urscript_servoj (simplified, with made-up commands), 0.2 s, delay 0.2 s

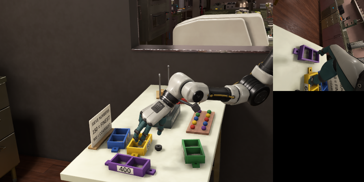R joints 14 21 92 9 -63 -15, 531 -410 873, 9 -35 -93, 98 17 4, 88, tips 15 -5 124, 24 97 127, 7 99 126, -10 41 66, -22 39 59. Torso joints 394. Base. Camera 1069 455 1375, -47 -83 -31, -86 51 -5
servoj([0.2455, 0.3727, 1.6049, 0.1605, -1.0979, -0.2558])
rq_move(22)
set_thumb([0.015, -0.005, 0.124])
set_index([0.024, 0.097, 0.127])
set_middle([0.007, 0.099, 0.126])
set_ring([-0.010, 0.041, 0.066])
set_little([-0.022, 0.039, 0.059])
set_torso([0.394])
set_base([0.000, 0.000, 0.0000])

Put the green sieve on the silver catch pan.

servoj([0.0676, 0.3868, 1.8253, 0.0590, -1.2141, 0.1683])
rq_move(21)
set_thumb([0.015, -0.006, 0.124])
set_index([0.023, 0.101, 0.125])
set_little([-0.022, 0.040, 0.059])
set_base([0.000, 0.000, 0.0001])
